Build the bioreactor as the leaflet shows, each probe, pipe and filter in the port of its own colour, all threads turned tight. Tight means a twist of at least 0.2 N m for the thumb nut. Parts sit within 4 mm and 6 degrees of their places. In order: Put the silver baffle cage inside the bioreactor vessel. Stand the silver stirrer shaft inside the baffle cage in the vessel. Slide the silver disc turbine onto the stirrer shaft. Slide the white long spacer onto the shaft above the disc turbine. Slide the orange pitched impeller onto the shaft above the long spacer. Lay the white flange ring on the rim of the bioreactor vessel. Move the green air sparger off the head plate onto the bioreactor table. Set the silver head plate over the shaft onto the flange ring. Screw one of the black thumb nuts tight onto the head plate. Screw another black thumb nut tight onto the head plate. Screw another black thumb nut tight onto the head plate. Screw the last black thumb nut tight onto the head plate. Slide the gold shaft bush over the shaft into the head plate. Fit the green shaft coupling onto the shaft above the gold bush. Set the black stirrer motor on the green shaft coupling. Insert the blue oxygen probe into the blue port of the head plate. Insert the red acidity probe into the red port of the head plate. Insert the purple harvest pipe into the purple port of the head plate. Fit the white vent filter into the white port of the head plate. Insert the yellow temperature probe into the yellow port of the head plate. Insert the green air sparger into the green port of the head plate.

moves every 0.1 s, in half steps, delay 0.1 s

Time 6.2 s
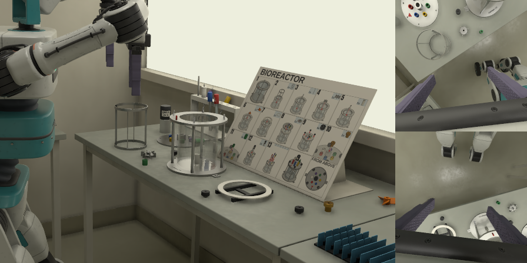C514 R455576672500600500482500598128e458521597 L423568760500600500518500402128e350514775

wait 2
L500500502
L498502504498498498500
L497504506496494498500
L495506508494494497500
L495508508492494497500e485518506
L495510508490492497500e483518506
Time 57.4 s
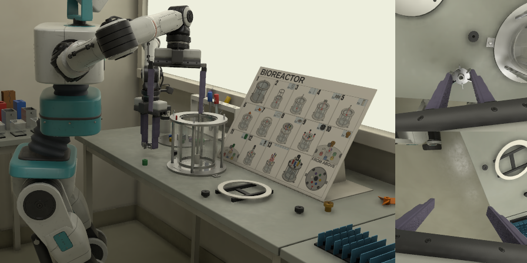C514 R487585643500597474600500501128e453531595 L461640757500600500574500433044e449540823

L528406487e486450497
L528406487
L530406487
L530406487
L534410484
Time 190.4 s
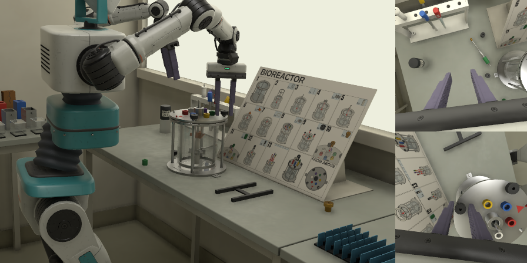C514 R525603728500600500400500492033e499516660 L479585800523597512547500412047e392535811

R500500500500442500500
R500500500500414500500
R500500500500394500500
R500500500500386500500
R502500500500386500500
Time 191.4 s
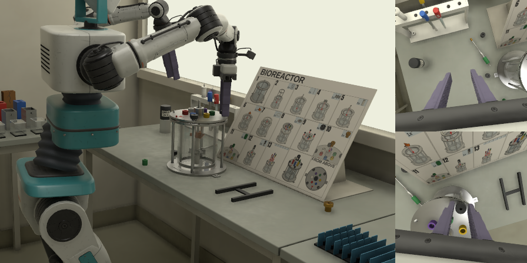C514 R526603728500600500524500403033e505524656 L479585800523597512547500412047e392535811

R500500502500384500500
R500500502500384500500
R500502500500384500500
R500500500500384500500
R498500500500384502500e504510498
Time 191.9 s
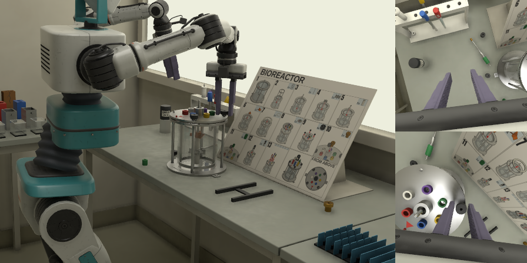C514 R526603728500600500598500478033e508529655 L479585800523597512547500412047e392535811

R500500500500384500500
R500500500500384500500
R500502500500384500500
R500500500500386500500
R500500500498386500500
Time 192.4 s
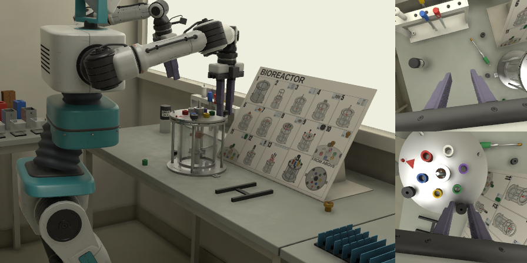C514 R526603728500600500563500578033e510533654 L479585800523597512547500412047e392535811

R500500500498384500500
R498500500500384500500e502504500
R500500498500392500500
R500500500500432500500
hold
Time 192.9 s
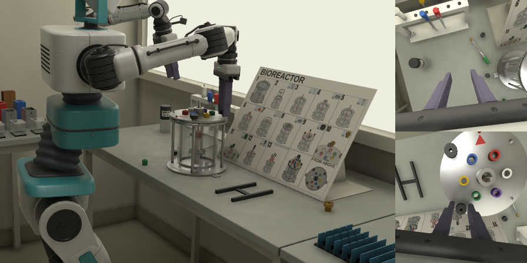C514 R526603728500600500461500592033e510535654 L479585800523597512547500412047e392535811

hold
hold
R500500500500500500467
hold
hold
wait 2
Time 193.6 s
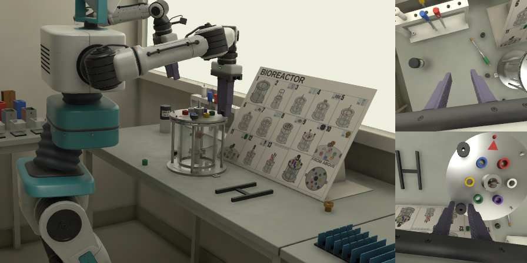C514 R526603728500600500452500588030e510536654 L479585800523597512547500412047e392535811

hold
R500500500500516500500
R500500500500542500500
R500500500500570500500
R500500500500596500500
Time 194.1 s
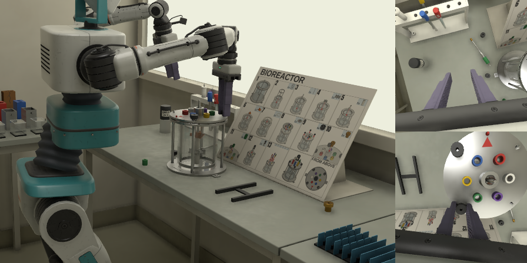C514 R526603728500600500465500594025e510535654 L479585800523597512547500412047e392535811

R500500500500610500500
R500500500500616500500
R500500500500616500500e494482501
R500500498500616500500
R500500498500616500500
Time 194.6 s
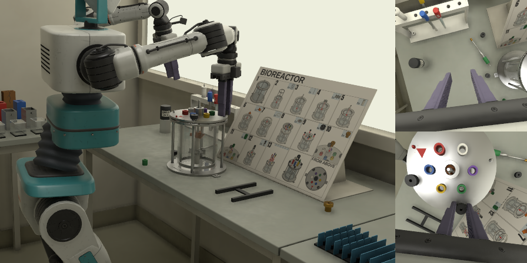C514 R526603728500600500562500579025e509532654 L479585800523597512547500412047e392535811

R500500498500616500500
R500500498500616500500
R500500498500616500500
R498498498500616498500e492478503
R498498498500616498500
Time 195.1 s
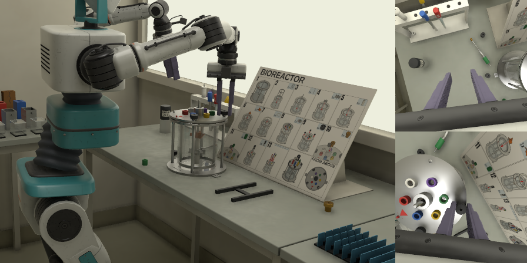C514 R526603728500600500598500480025e508529655 L479585800523597512547500412047e392535811

R498498498500616500500
R498498498500616500500
R498498498500616500500
R498498498500616500500e485476508
R498498500500616500500
